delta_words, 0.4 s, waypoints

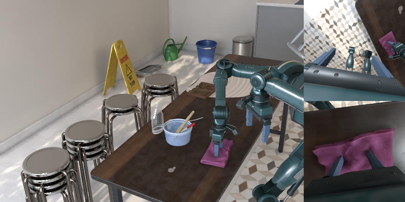R 271 1031 1481, -1 100 1, -40 0 -92, 70. L 352 731 1164, 0 100 0, -24 0 97, 110. Camera 1800, -2 45 89, 100 5 0

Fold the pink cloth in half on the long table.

R right 31 down 5 near 5 tipaway 0 open 1 L left 1 tipaway 0
